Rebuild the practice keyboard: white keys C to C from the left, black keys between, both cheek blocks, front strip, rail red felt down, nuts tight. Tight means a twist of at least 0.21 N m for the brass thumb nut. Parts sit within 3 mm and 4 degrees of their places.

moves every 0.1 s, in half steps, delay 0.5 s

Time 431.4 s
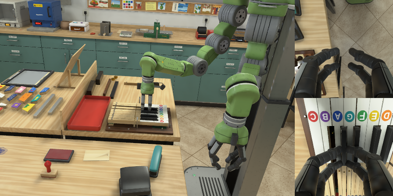C527 R503653529499600499499499400004t519491646i518511646m482510646r482490646e571605566 L564627396500600500599500488018t519517647i518483646m482483646r482517646e597588461

Rt500497499i500504499m500503499r500497499
Rt500497500i500502500m500503500r500498500
R501496502
R501490502i500501501
R502480510
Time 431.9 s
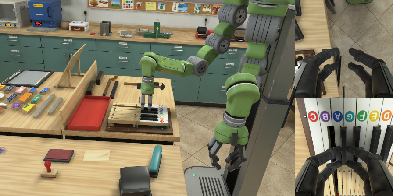C527 R503653529499600499499499400009t519488647i518513646m482512647r482488647e571605566 L564627396500600500599500488018t519517647i518483646m482483646r482517646e597588461

R506470526r500499501
R506470554m500499500r500501500
R507478590t500504499i500493498m500493498r500507498
R508486617t500501500i500498500m500499500r500502499
R510494633501500497500t500505498i500492497m500493497r500508497
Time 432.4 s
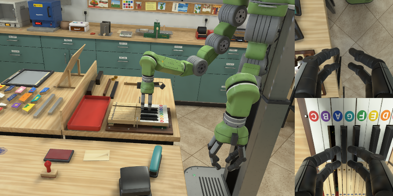C527 R503652529499600499499499400015t519485646i518516646m482515646r482485646e571604566 L564627396500600500599500488018t519517647i518483646m482483646r482517646e597588461

R511498639t500498501i500503501m500503501r500496501
R510500642
R510500642
R509500642502502499500i500502501m500502501r500497501
R509500642
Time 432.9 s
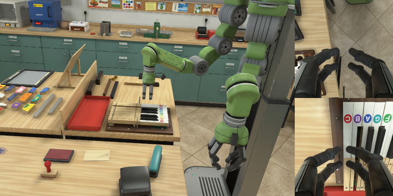C527 R505646550499600499499499400010t519487645i518513645m482512645r482489645e574607574 L564627396500600500599500488018t519517647i518483646m482483646r482517646e597588461

R509500642
R511502641
R509502642
R510510638e491488544
R509528629e492494541
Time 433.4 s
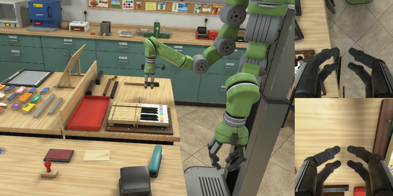C527 R507646587499600499499499400014t519485646i518515646m482515646r482485646e580609588 L564627396500600500599500488018t519517647i518483646m482483646r482517646e597588461

R509538606e496500534
R506536573503502501500
R504524539
hold
hold
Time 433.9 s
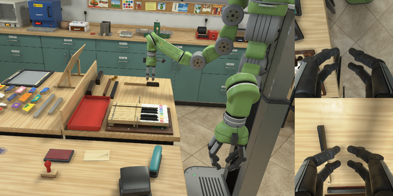C527 R510648623500600499498499400014t519485646i518515646m482515646r482485646e580607600 L564626396500600500599500488018t519517647i518483646m482483646r482517646e597588461

hold
R503500501
R501506502
R501514502502500499500
R501520502
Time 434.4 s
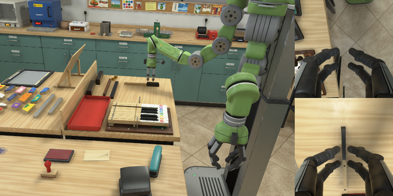C527 R511655636500600499498499400014t519485646i518515646m482515646r482485646e580608606 L564626396500600500599500488018t519517647i518483646m482483646r482517646e597588461

R500524500
R502522499
R503514501
R503508501t500504500i500496500m500496500r500504500
hold
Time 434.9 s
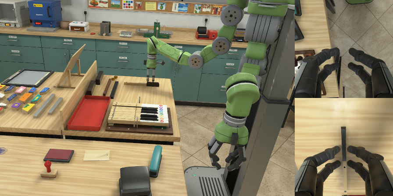C527 R511657636500600500498500400014t519485646i518515646m482515646r482485646e580608606 L564626396500600500599500488018t519517647i518483646m482483646r482517646e597588461

Rt500504500i500496500m500496500r500504500
R503498501t500499500i500495500m500501500r500504500
Rt500499500i500501500r500505500
Rt500505499i500494498m500494498r500505498
Rt500512495i500485493m500484493r500514493
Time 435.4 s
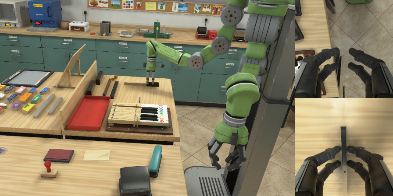C527 R511661636500600500498500400011t519487646i518514646m482513646r482486646e580609605 L564626396500600500599500488018t519517647i518483646m482483646r482517646e597588461

Rt500517492i500476488m500475488r500522488
Rt500516491i500476487m500475487r500523487
Rt500516492m500476488r500522488
hold
hold
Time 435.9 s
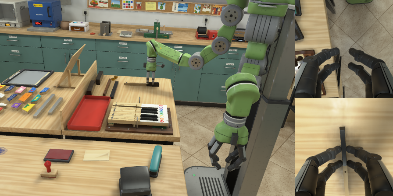C527 R511661636500600501498501400009t519488647i518512647m482513647r482490647e580609605 L564626396500600500599500488018t519517647i518483646m482483646r482517646e597588461

R501482485
R499464464
R498436432
R497414403
R493406381
R492414368
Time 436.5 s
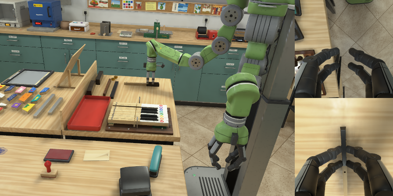C527 R511661636500600500498500400004t519490646i518511646m482511646r482491646e580609605 L564626396500600500599500488018t519517647i518483646m482483646r482517646e597588461

R493438364
R493464364
R493484364
R493494365
R493500365
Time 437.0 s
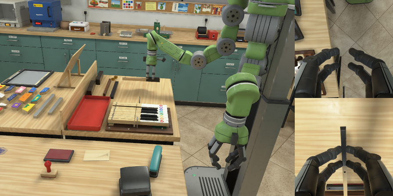C527 R509642613499600501498501400004t519490646i518510646m482511646r482491646e581606598 L564626396500600500599500488018t519517647i518483646m482483646r482517646e597588461

R493500364
R493508364
R494520367498502501500
R496540384
R496556405498500501500
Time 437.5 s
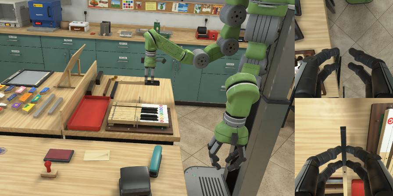C527 R506635577500600501498501400004t519490646i518510646m482511646r482491646e578600587 L564627396500600500599500488018t519517647i518483646m482483646r482517646e597588461

R497550437
R500534466
R502516489
hold
hold
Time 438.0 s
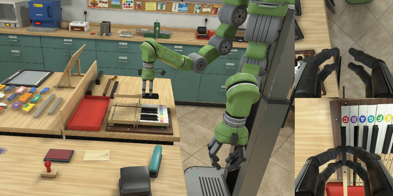C527 R504640545501600502497502400004t519490646i518510646m482511646r482491646e571602572 L564627395500600500599500488018t519517647i518483646m482483646r482517646e597588461

hold
hold
R501500502499500503500
R501500502
R503504501499500503500
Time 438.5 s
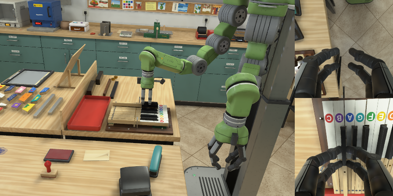C527 R504648536501600501497501400004t519490646i518510646m482511646r482491646e570604568 L564627396500600500599500488018t519517647i518483646m482483646r482517646e597588461

R503506501
R503510501
R501508502
R501508502
R503510503
R503510503
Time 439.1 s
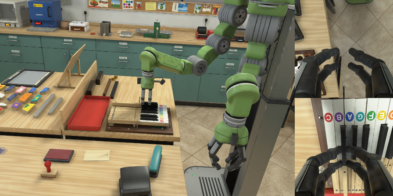C527 R503649536499600500497500400004t519490646i518510646m482511646r482491646e571605569 L564627396500600500599500488018t519517647i518483646m482483646r482517646e597588461

R501508504
R501504502
hold
R503498501
hold
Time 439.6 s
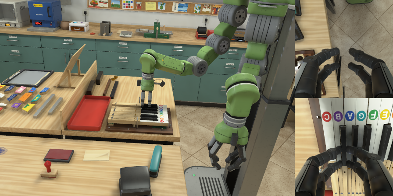C527 R503652536499600500497500400004t519490646i518510646m482511646r482491646e572606569 L564627396500600500599500488018t519517647i518483646m482483646r482517646e597588461

Rt500512494i500482491m500482491r500516492
Rt500504499i500494498m500494498r500506498
Rt500499500i500501500m500501500r500499500
Rt500499500i500501500r500499500
Rt500498500i500502500m500502500r500499500
Rt500498500i500502500m500502500r500498500
Rt500497500i500503500m500503500r500498500
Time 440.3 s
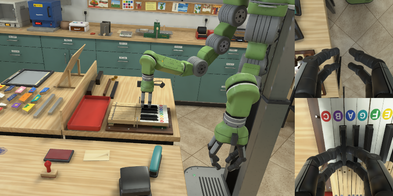C527 R503653536499600500497500400005t519490646i518511646m482511646r482491646e572606569 L564627396500600500599500488018t519517647i518483646m482483646r482517646e597588461

Rt500498500m500502500
hold
Ri500502500m500501500
Ri500502500
R503494501
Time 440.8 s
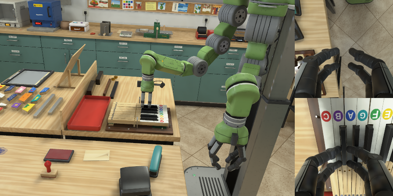C527 R503653536499600500497500400010t519487646i518513646m482513646r482488646e572606569 L564627396500600500599500488018t519517647i518483646m482483646r482517646e597588461

R503486501i500502500
R503476501r500499499
R501466502t500499500r500498500
R501446502m500501500
R501430502
R503436501t500499500
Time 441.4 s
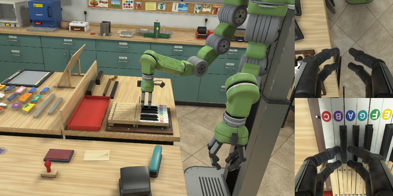C527 R503652536499600500497500400014t519485646i518515646m482515646r482486646e572606569 L564627396500600500599500488018t519517647i518483646m482483646r482517646e597588461

R503458503i500500501r500499500
R503478503
hold
hold
hold
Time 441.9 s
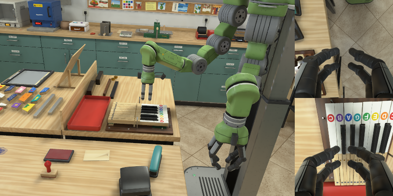C527 R503641536499600500497500400016t519485646i518516646m482516646r482485646e570603568 L564627396500600500599500488018t519517647i518483646m482483646r482517646e597588461

hold
B505497500
B515492500
B526486500
B535480500
B543476500
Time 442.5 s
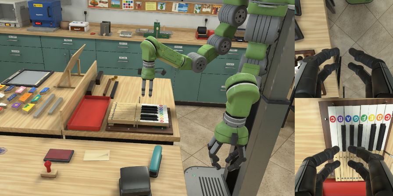C527 R503636536499600500497500400017t519484646i518516647m482516646r482484646e569600568 L564627396500600500599500488018t519517647i518483646m482483646r482517646e597588461

B549473500
B553471499
B553470499
B552472500
B548474500
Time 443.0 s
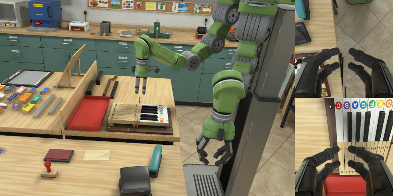C527 R495635541499600501497501400017t519484646i518516647m482516646r482484646e560600574 L555627401500600500599500488018t519517647i518483646m482483646r482517646e587588467

B542477500
B534481500
B526486500
R506496500 B515492500
hold
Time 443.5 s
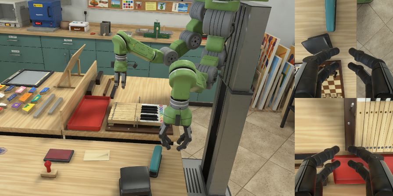C527 R464636559499600500497500400017t519484646i518516647m482516646r482484646e533600589 L524626419500600500599500488018t519517647i518483646m482483646r482517646e560588482

hold
hold
hold
hold
hold
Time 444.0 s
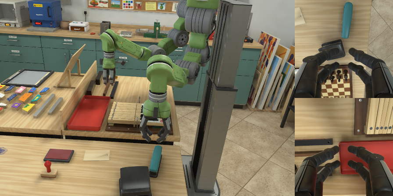C527 R450636568499600500497500400017t519484646i518516647m482516646r482484646e517600599 L510626427501600500599499488018t519517647i518483646m482483646r482517646e544588492

hold
hold
hold
hold
R499498513t500498500i500502499m500502500r500498500
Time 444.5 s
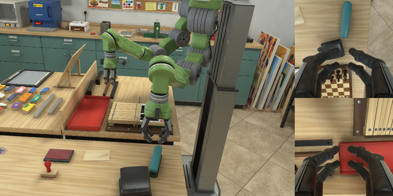C527 R451636567499600500497500400017t519484646i518516647m482516646r482484646e516600599 L511627426500600500599500488018t519517647i518483646m482483646r482517646e544588492

R492500529t500492500i500508499m500508500r500492500
R484500553t500487500i500513500m500513500r500487500
R477498573500498500500t500484500i500517500m500517500r500483500
R474498587t500483500i500518500m500519500r500482500
R472498594500498500500t500482500i500519500m500519500r500481500
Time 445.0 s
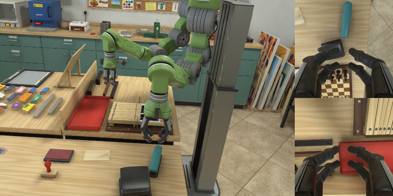C527 R451636567499600500497500400017t519484646i518516647m482516646r482484646e516600599 L511627426500600500599500488018t519517647i518483646m482483646r482517646e544588492

R473498596t500482500i500519500m500519500r500481500
R471498597500498500500t500482500i500519500m500519500r500481500
R469498598t500482500i500519500m500519500r500481500
R469500598t500484500i500519500m500519500r500481500
R470498595502498499500t500483500i500519500m500519500r500481500
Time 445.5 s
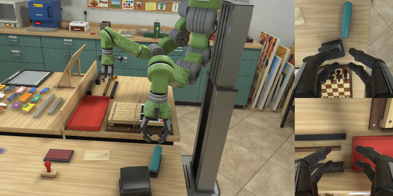C527 R445636584499600500498500400056t519464647i518535646m482536646r482465647e515600605 L511627426500600500599500488018t519517647i518483646m482483646r482517646e544588492

R471498597t500484497i500518496m500518496r500482496
R471498597501498502500t500482494i500517493m500517493r500482493
R471502597t500482489i500518489m500517489r500482489
R471514597501498502500t500481487i500520488m500519488r500481488
R471532597t500485488i500516490m500516490r500485490
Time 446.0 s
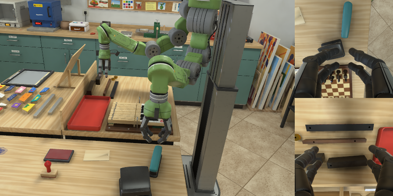C527 R436636610500600500499500400113t519436647i518565647m482565647r482436647e510598615 L511627426500600500599500488018t519517647i518483646m482483646r482517646e544588492

R472556590
R473570581501498502500r500495497
R482560558
R490538536
R498518516
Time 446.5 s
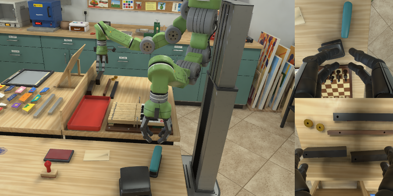C527 R428638635500600500501500400126t519408635i518592635m482592636r482408636e503594626 L511627426500600500599500488018t519517647i518483646m482483646r482517646e544588492

hold
hold
hold
R501516504
R500532506
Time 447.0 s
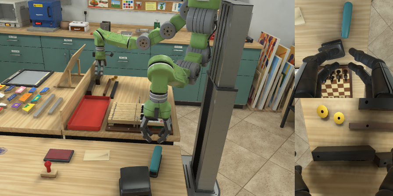C527 R423652652501600500502500400126t519401629i518599631m482599631r482401631e498591635 L511626427500600500599500488018t519517647i518483646m482483646r482517646e544588492

R502532506
R501522504
R503518501
R503516501
R503510503
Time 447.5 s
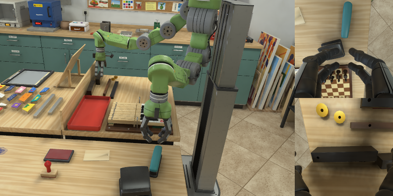C527 R423655652500600500502500400126t519402629i518599631m482599631r482401631e498591635 L511627426500600500599500488018t519517647i518483646m482483646r482517646e544588492

R500502506
R503500507
hold
R504500505
hold
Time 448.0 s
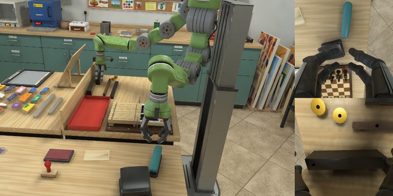C527 R423661652500600500502500400126t519402629i518599631m482599631r482401631e498591635 L511627426500600500599500488018t519517647i518483646m482483646r482517646e544588492

R503500497
R503502492t500502502i500498501m500500499r500501501
R502502495t500508507i500492505r500508504
Ri500489507m500501499r500511506
R502498499t500507505r500510506
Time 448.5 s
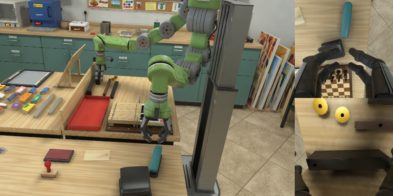C527 R422661654500600500502500400126t519402629i518599631m482600630r482401631e498591636 L511627426500600500599500488018t519517647i518483646m482483646r482517646e544588492

Rt500506504i500498501r500503502
Rt500501500i500497501m500499500
Rt500503501i500492504m500493504r500507503
Rt500508504i500483508m500486509r500516507
Rt500514507i500474510m500478512r500525510
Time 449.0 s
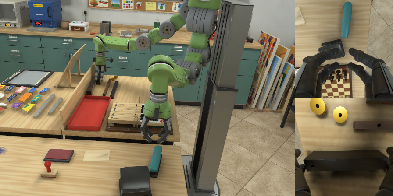C527 R422662653500600500502500400126t519408635i518591636m482598632r482409636e498591636 L511627426500600500599500488018t519517647i518483646m482483646r482517646e544588492

Rt500514506i500476508m500477512r500526510
Rt500494498i500513494m500490506r500501501
R503498501m500489507r500500501
R503494501m500487508
R505494502m500486509r500504503
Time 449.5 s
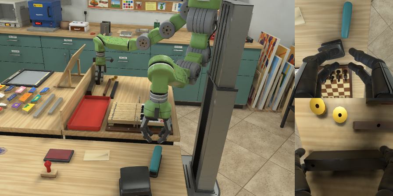C527 R422662652500600500502500400126t519416639i518578643m482596633r482412637e498591635 L511627426500600500599500488018t519517647i518483646m482483646r482517646e544588492

R509496501m500486508r500506504
R515498501m500487507r500508505
R522500502m500487507r500509506
R524500501m500487507r500511507
R523500500m500487507r500513507
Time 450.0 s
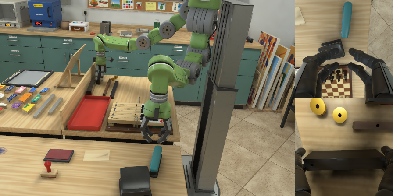C527 R423661652500600500502500400126t519413639i518585639m482592635r482408636e498591635 L511627426500600500599500488018t519517647i518483646m482483646r482517646e544588492

R518502502m500487507r500514508
R513502501t500496497i500504497m500491504r500511505
Rt500491492i500511494m500498501r500503502
Rt500490491i500511493m500501499r500501500
R503500501m500503498r500499499
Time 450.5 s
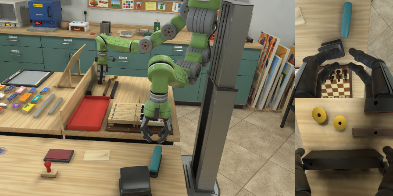C527 R427660652499600500502500400126t519413639i518587638m482589638r482406635e502595635 L511626426500600500599500488018t519517647i518483646m482483646r482517646e544588492

Rm500504497r500499499
Rm500504497r500498499
Rm500505497r500497499
R503492501m500505497r500496498
R503484501r500497498
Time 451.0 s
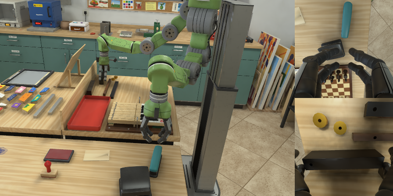C527 R428661652500600500502500400126t519404631i518597633m482591636r482406634e504597635 L511627426500600500599500488018t519517647i518483646m482483646r482517646e544588492

R501474502
R501468502
R502466499
R502472499
R501480502
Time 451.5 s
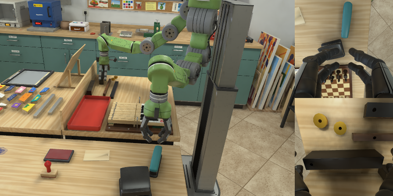C527 R429660652500600500502500400126t519402629i518598631m482598632r482402632e504597635 L511627426500600500599500488018t519517647i518483646m482483646r482517646e544588492

R503492501
hold
hold
R501486504500512500500t500503503i500497502m500498501r500502501
R500474504500528500500t500508508i500491506m500492505r500508505
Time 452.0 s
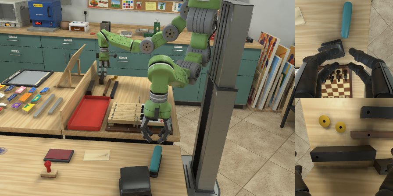C527 R428653652499600500502500400126t519402629i518598631m482599631r482401631e504597635 L511627426500600500599500488018t519517647i518483646m482483646r482517646e544588492

R498478507500552500500t500512509i500487508m500488507r500512507
R497490510500572500500t500513509i500489507m500488507r500511507
R496496512500588500500t500513508i500490506m500490506r500510506
R496498512500594500500t500509506i500489507m500489507r500511507
R494498513500598500500t500508506i500489507m500490507r500512508
R493498516500598500500t500507504i500489505m500492505r500511506
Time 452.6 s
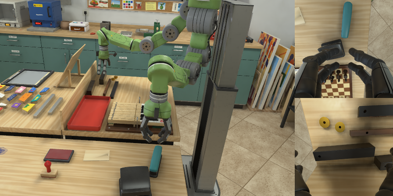C527 R428650653500600500493500400126t519405632i518595633m482596633r482403633e503596635 L511626426500600500599500488018t519517647i518483646m482483646r482517646e544588492

R489498515501594502500t500507502i500489503m500496500r500512504
R488506513501586502500t500508500i500489501m500498497r500513501
R490516512501564502500t500506499i500488500m500498496r500512500
R491520510500540500500t500506500i500490500m500500497r500511500
R495514508500520500500t500509500i500492499m500497498r500511500
